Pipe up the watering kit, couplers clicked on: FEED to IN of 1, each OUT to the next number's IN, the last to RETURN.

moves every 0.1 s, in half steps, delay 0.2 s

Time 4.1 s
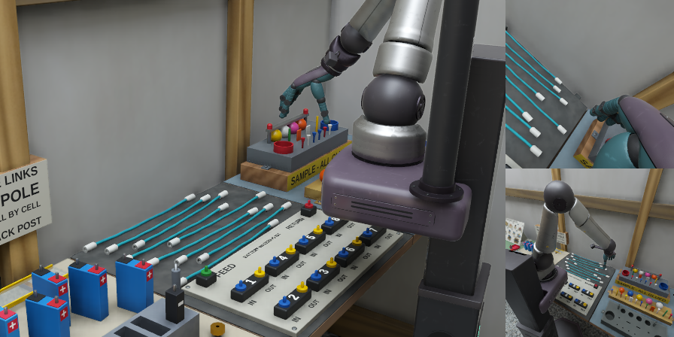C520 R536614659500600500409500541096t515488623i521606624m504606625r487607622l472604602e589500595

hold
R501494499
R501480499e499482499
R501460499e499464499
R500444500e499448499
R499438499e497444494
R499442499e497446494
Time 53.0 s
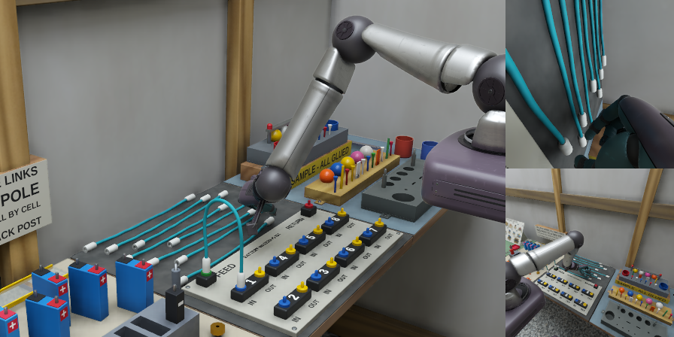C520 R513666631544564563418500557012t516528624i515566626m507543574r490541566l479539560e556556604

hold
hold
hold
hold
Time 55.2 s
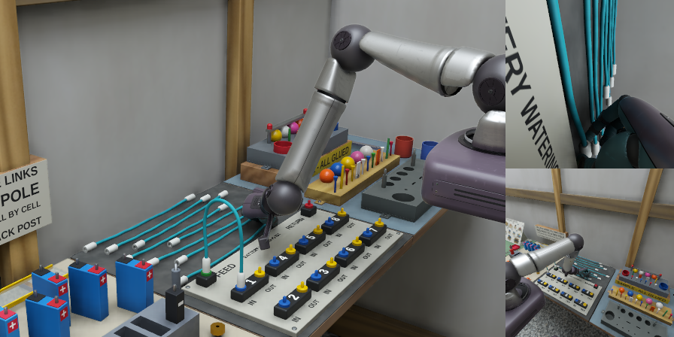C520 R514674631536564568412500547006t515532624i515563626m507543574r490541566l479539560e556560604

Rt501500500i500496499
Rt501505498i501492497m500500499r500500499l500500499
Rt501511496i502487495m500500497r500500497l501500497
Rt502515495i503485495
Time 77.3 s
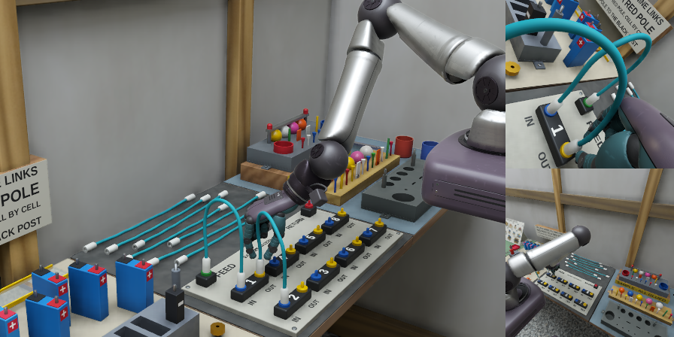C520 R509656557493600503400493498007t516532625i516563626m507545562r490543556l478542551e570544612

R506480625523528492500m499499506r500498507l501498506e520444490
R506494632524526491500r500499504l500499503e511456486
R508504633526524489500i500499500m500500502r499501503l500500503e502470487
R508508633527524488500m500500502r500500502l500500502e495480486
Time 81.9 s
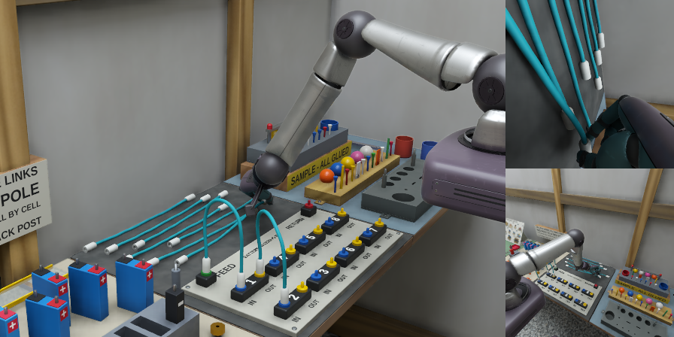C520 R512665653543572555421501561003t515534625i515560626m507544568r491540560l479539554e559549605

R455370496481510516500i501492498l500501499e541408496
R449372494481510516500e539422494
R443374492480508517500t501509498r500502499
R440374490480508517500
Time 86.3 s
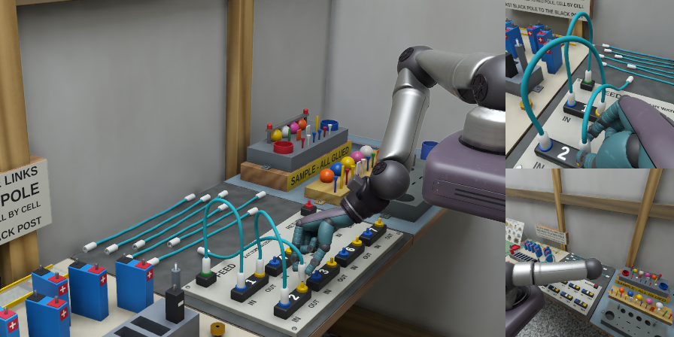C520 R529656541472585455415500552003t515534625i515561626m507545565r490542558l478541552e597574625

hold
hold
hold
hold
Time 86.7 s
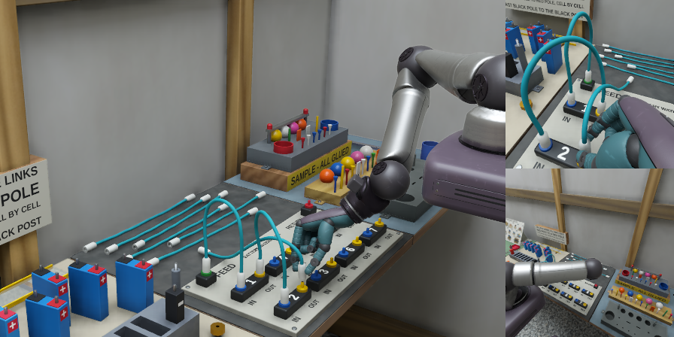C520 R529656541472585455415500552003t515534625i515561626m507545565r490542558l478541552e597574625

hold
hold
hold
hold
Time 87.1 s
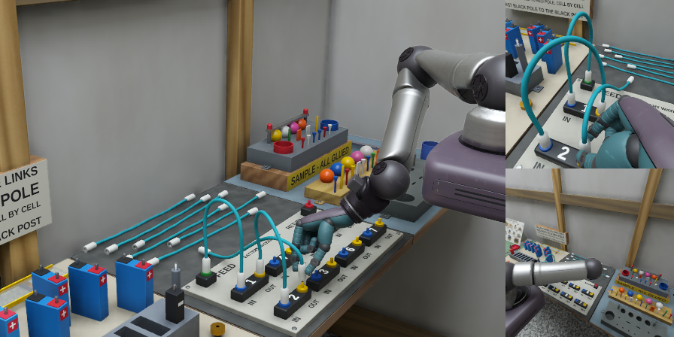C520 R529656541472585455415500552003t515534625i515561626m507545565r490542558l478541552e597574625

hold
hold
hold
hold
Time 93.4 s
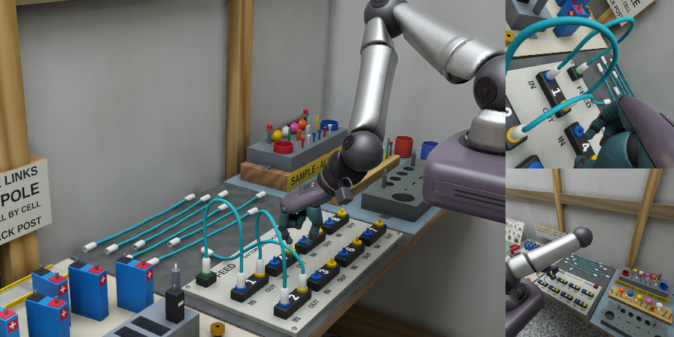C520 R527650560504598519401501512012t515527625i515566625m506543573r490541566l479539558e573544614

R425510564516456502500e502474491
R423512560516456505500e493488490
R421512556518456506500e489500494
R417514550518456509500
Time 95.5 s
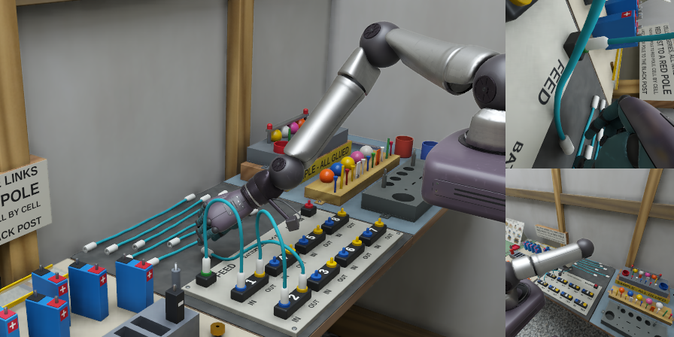C520 R481667588456576548426500432012t515527625i515566625m506543574r490541566l478539559e573561617

R505530496
R503528500
R503524500
R501514498
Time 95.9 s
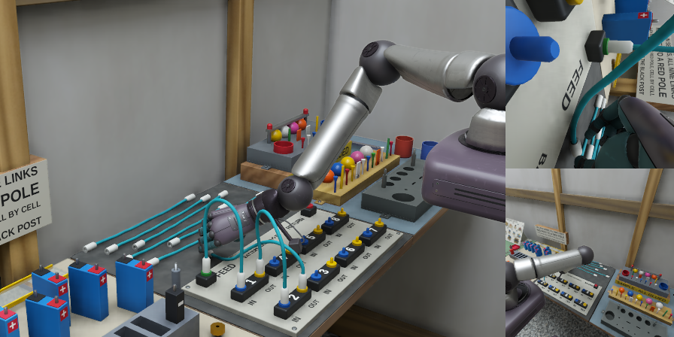C520 R481671587451566557425500434012t515527625i515566625m506543574r490541566l478539559e574571617

hold
hold
hold
Rt500506500i500496500
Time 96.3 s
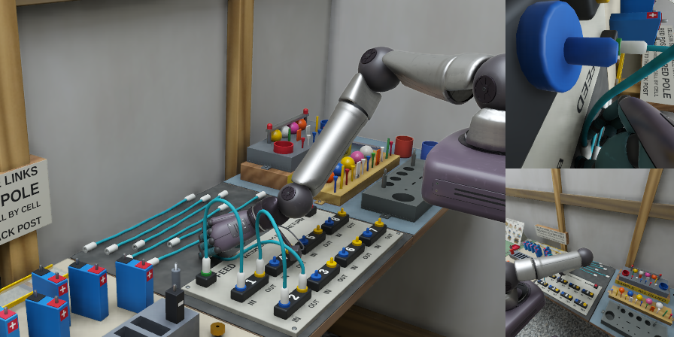C520 R481674587451566557424500434012t515527625i515566625m506543574r490541566l478539559e573573616

hold
Rt500506500i500495500
Rt501506500i501494500
Rt501505500i501494500
Rt501502499i501497499
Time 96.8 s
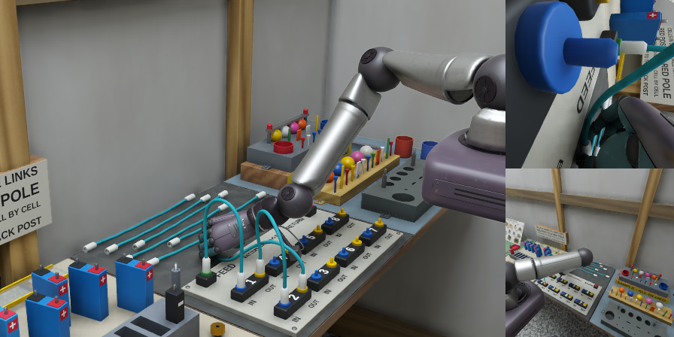C520 R481674587451566557425500434006t514532625i515564626m506543574r490541566l478539559e573573616

Rt501506497i501492497m500500499r500500499
Rt501512496i502487496m500500497r500500497l501500497
Rt501515495i502485495
Rm500500497r500500497
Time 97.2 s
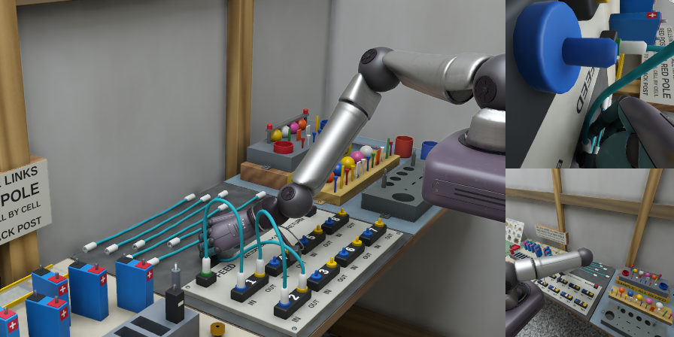C520 R481674587450566557425500434003t515534624i515562626m506543574r490541566l478539559e573574616

R503494500497504498500m500500497r500500497l501500498
R502482501491506496500m500500497r500500497l500500498
R503458500483512492500t502512497i502487496m500500497r500500497l500500498
R507428498473518490500t501507498i501492498m500500497r500500497l500500498
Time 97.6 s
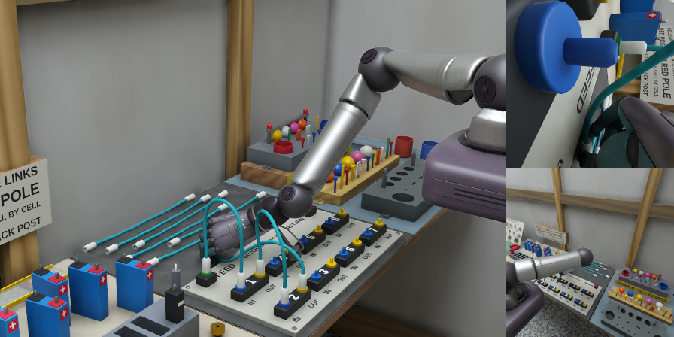C520 R481674587451566557424500435002t514535624i515561626m506544570r490541562l479539556e573573616

R517402490467522488500t501506498i501493498m500500497l500501498e508394503
R526388485464526485500m500500497r500501498e516376499
R536382479464526485500m500501498l500501499e520372493
R543384472464528485500t502507498i501494498r499502499
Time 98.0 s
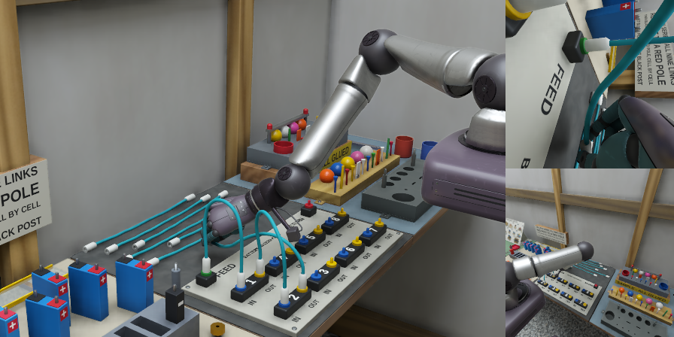C520 R482664587460576551418496442003t514535624i515561626m506544566r490540559l479540553e573561617

R551388468464528488500t502509498i501492498
R559394464466530489500t502510497i502491497m500500499l500501499
R569404462466530489500t502511497i502489497r500501499
R575412456466530489500t501512496i502488496e556400472
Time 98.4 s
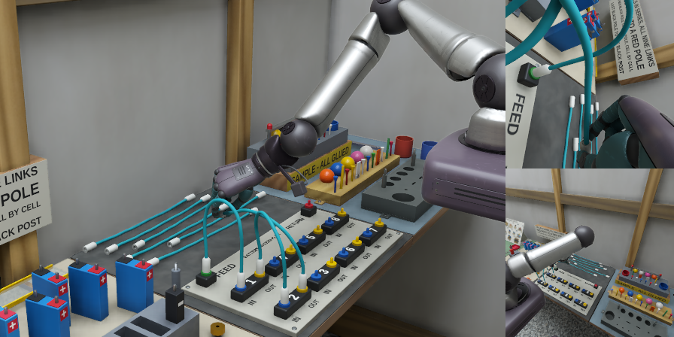C520 R489645582474589538410492458003t515534624i515561625m506545564r490542557l478541552e578539615

R583424452466530489500t502514495i502486495m500500499e564418478
R590434447466532492500r500500499e569432482
R596446445468532493500e570448490
R600458443466532495500e572466497
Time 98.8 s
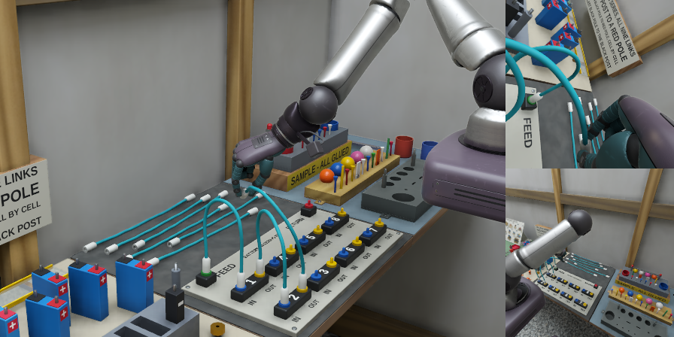C520 R502630574485596523403490477002t515535624i516561625m507545563r490543557l478542551e587521611

R604470441466532495500e573488510
R606484439465532496500e570512523
R606502439467534498500e563546540
R604520441467534500500e554586555
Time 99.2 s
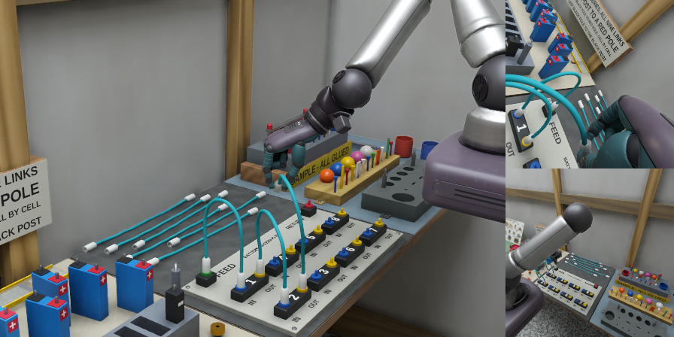C520 R519622564491599505400491498002t515535624i516561625m507545563r490543556l478542551e600514610

R591546448467534500500t502513496i502488496e543634570
R570576463466532502500t501508498i500492498e540682573
R540600480466532505500t501506498i500494498
R514616495466532505500m500500501r500500501
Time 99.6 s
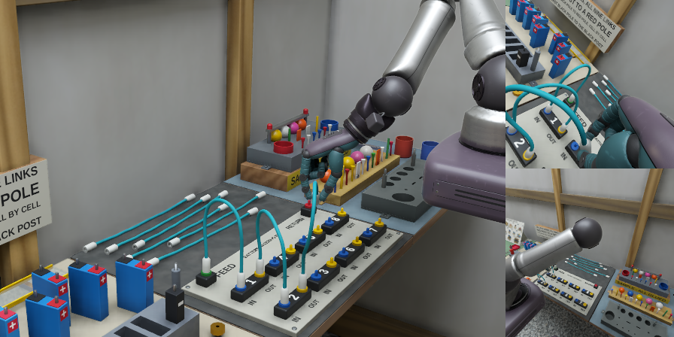C520 R537624553491599487402493519002t515535624i516561625m507545563r490543556l478542551e610527619

R495616506467532508500m500500502l501499501
R488608513466530509500e586666492
R486588515469528512500t501508498i501492498e593640480
R490566513472526511500t501510498i501490497m500500499l500501500e588610473
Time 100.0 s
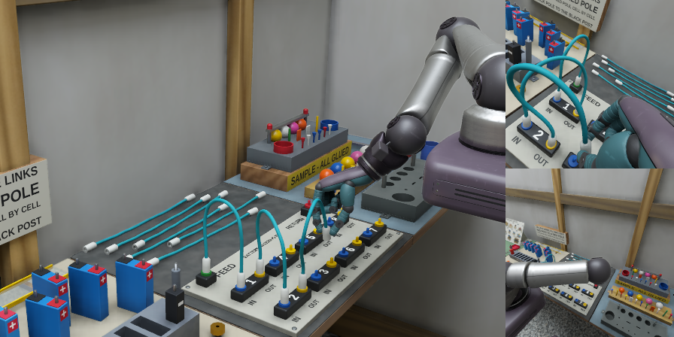C520 R541642551484594469408497539003t515534624i515561625m507545564r490543557l478541552e618561627

R494542508478520509500t502511497i502489497r500500499l500501499e562574474
Rt501506498i501493498e535540484
R497506500
Rm500500501r500500501l500499501
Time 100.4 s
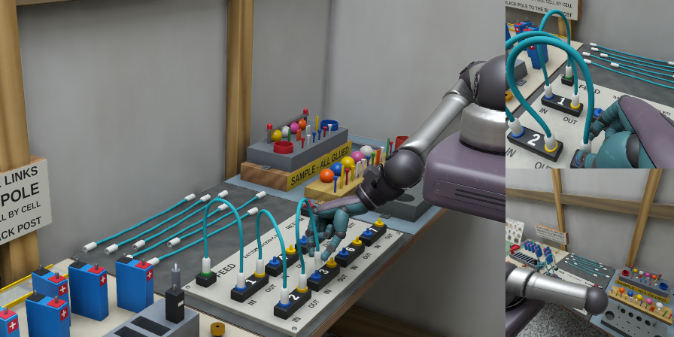C520 R538655553472586457416499553003t515535624i515561625m507544564r490543557l478542552e633582623

hold
R501500498
R502502497
R502506494
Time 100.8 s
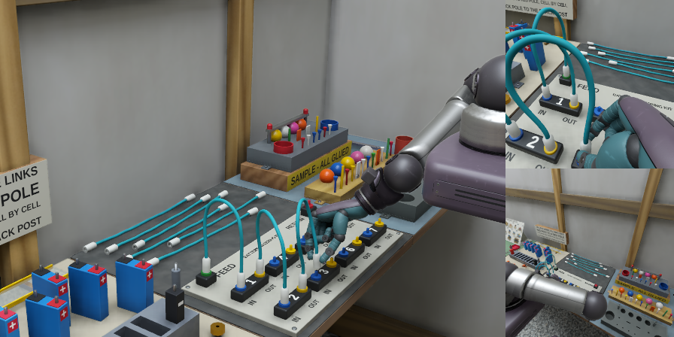C520 R538656553471585456416500555003t515534624i515561625m507544564r490542558l478541552e635584622

R499510494
R499514494
R501514496508500496500
R501508496520502490500
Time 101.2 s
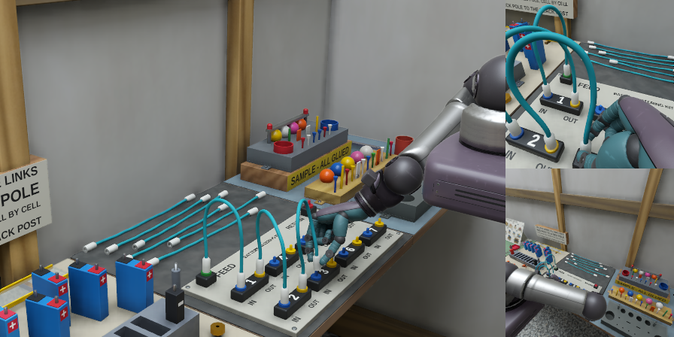C520 R538657552471585456416500555003t515534624i515561625m507544564r490543558l478541552e634585622

R501502496533502482500e413510510
R499500494540502480500t500507498m500500501
R500500493544502478500t500509498i501491497m499500500
R500502493544500478500t500510498i501490497m500500499r500500499l501501499
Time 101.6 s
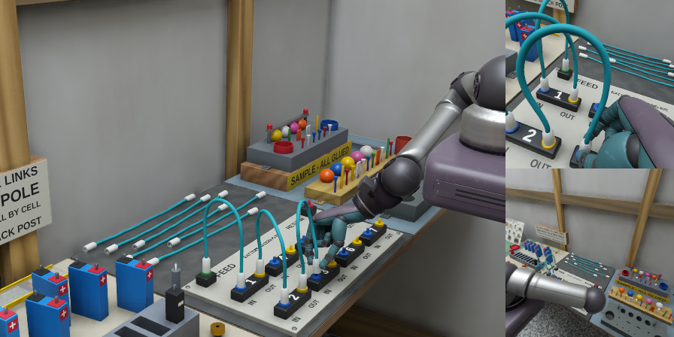C520 R538659552476591467417498555003t516534624i515561625m507544564r490543558l478541552e627587623

R500502493544500478500t500512497i502488497e368520486
R501502496544502478500t500513496i502487496m500501499r500501498l500501499e354508478
R501502496536502482500t500514495i502485495
hold
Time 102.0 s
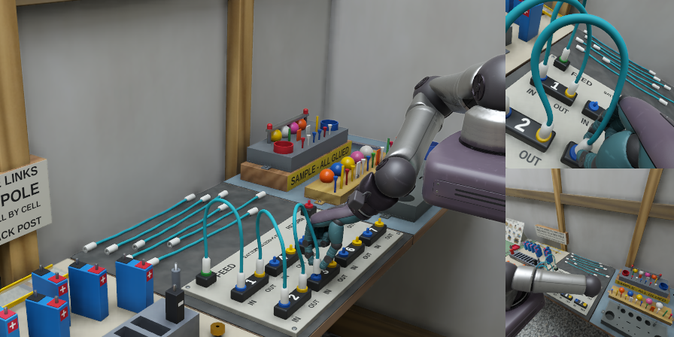C520 R538659552488599491416495555002t516535624i516561626m507544564r490543557l479542551e607590623

hold
hold
hold
R502502501t501522491i504476490r500499501
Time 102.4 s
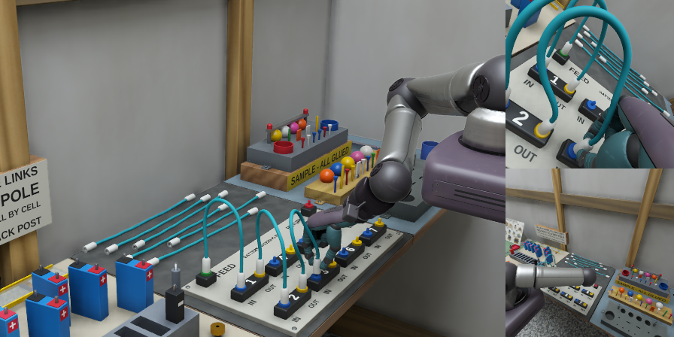C520 R538659552494600503416493555002t516536624i515561626m506545563r490543556l478542551e592591620

R501504498t503534484i507466482
R501512498t503534483i504464480
R501518498t508534483r499501499
R504524501t510535483
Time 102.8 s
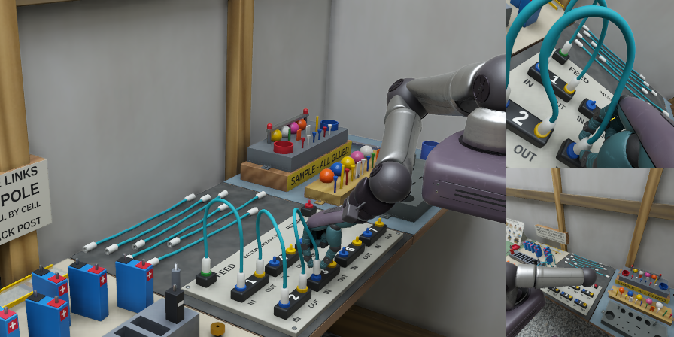C520 R538659552494600503417493555000t510538623i521559625m506545563r490542557l478542551e591591619

R506528502t510535482
hold
R505522504
hold
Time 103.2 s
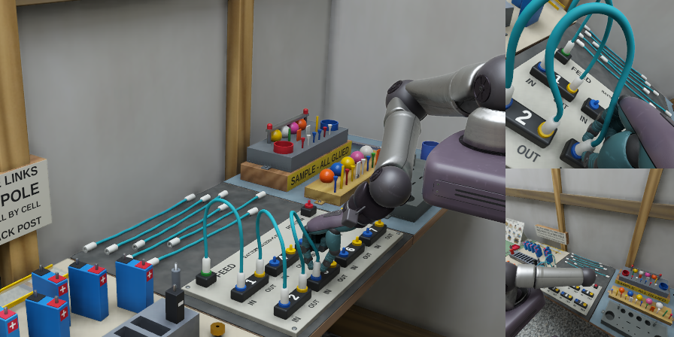C520 R537661551493600503417492555000t509537623i517559625m506545563r490543556l478542551e591592619

hold
hold
R505510504t510532485i505467483m500500499
R505502504t509525490i503474489
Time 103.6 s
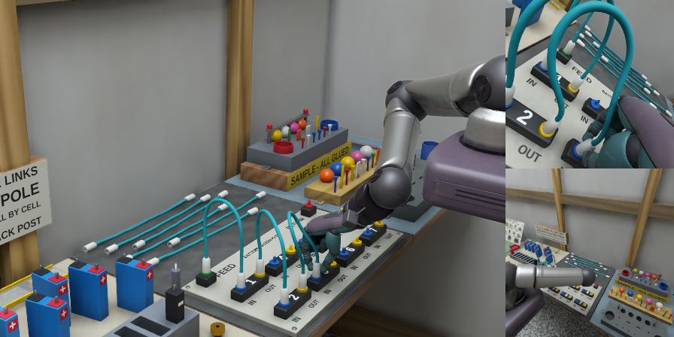C520 R537661551493600503417492555000t509538623i517559625m506545563r489543556l478542551e590592619

R503494502t508519493i502480492
R501488498t507516495i501483494
R501488498t507513496i501485495
Rt507512497i502488496
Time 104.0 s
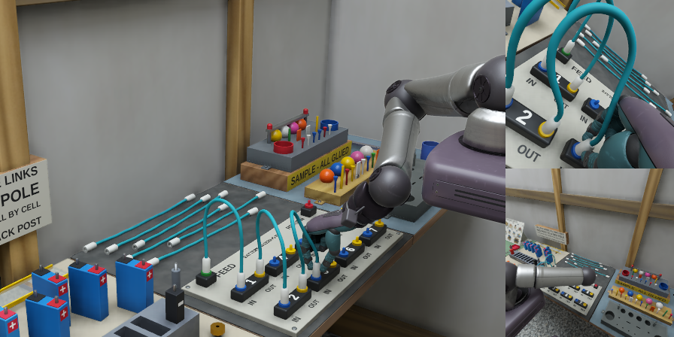C520 R537661551494600503417493555001t509537624i517560626m506545562r489543556l478542551e590592619

Rt506511497i501489496
Rt505510498i500490497
Ri500491497m500500501
R501494498t505509498
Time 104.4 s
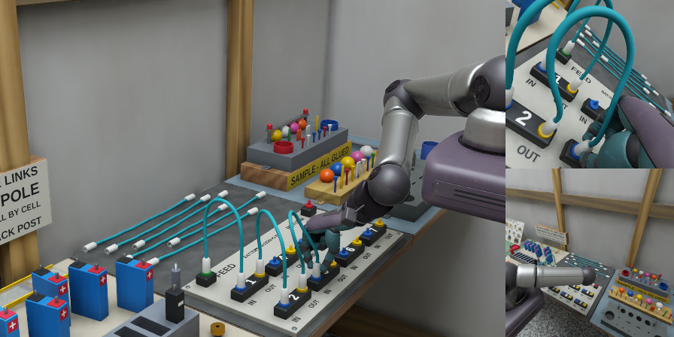C520 R537660551494600503417493555003t511535624i517560626m506545562r489543556l478542551e589592619

R503494500501500498500r500499501
R503488502503500492500t504505498i501494498m500499503r500498502l500499501
R507480510505502486500t503498499i500500499m500499504r500499504l501498505
R516464525507502480500t501494499i499504499m500499509r501498505e506472512
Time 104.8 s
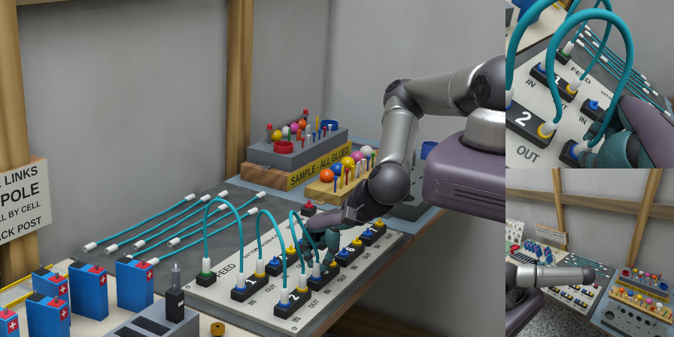C520 R537660551495600504416494555003t514535625i516561626m506545564r490542557l478542551e589591619

R528450543507502478500t500494500i499505500r500499507e526454519
R540446567508500476500m500500505l500500502e556432532
R547448588510500477500i500501500m500500502r500500504l500500502e580414537
R546458605512500477500m500500502e594404535
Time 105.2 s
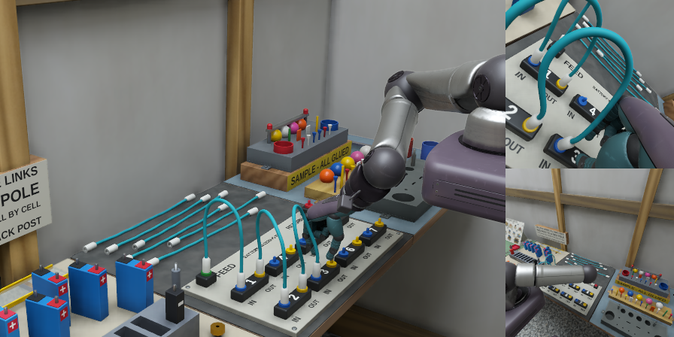C520 R540654556506600507417501555010t515529624i515566625m506543572r490540563l478540556e590587620

R539470612511500478500l500500502e598402526
R523484620514500478500e585412516
R506494622513498480500e568420506
R488504623514498481500l501499501e537434500
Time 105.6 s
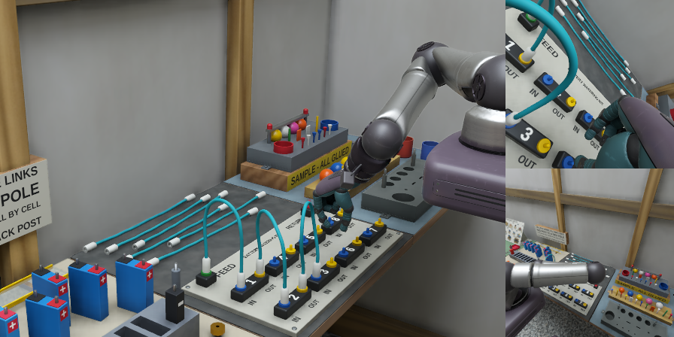C520 R548647574519597514417508556012t515528625i515566625m506543574r490540566l478540558e605572626

R473510622516498482500e516452499
R460514617518498483500e485468496
R450516613518498483500e468482496
R441520608519498484500e452490497
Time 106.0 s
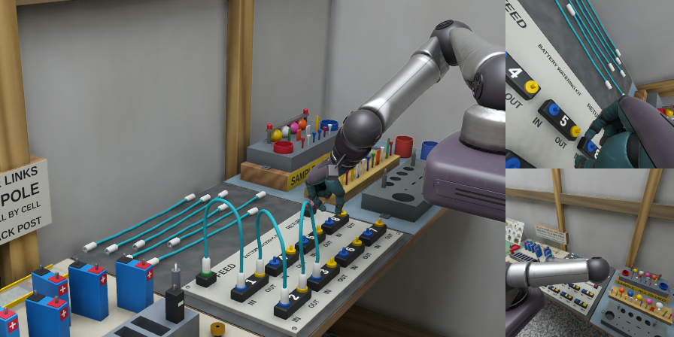C520 R546647596530593522418513556012t515528625i515566625m506543574r490540566l479539560e613560627

R436524605521498486500e445502496
R430524600521498488500e433510492
R425526596523498490500e427516490
R420524593524500491500e424522488
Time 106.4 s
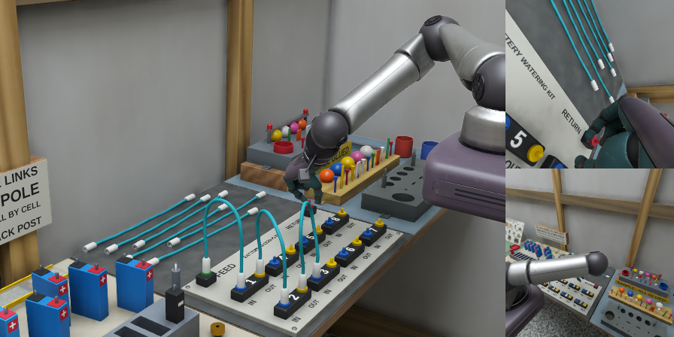C520 R536651615539586533419515556012t515528625i515566625m506543574r490540566l479539560e607557626

R417526588523500492500e416530482
R410526580525500494500e413536480
R405528574525498496500
R406534562525498496500
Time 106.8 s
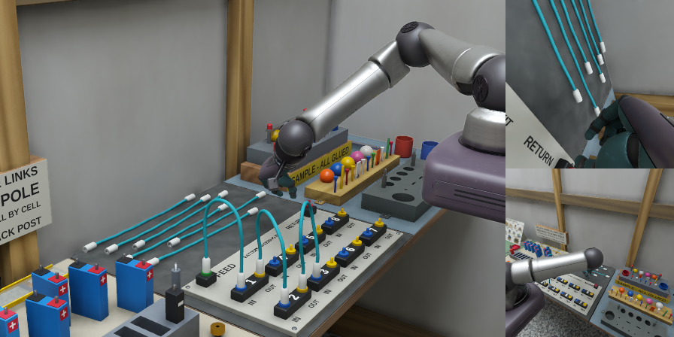C520 R521656634545577545420512559012t515528625i515566625m506543574r490540566l479539560e590562624

R413542550526498499500e410556460
R436548529526500499500e423564460
R459548514524500501500
R482534504517500500500
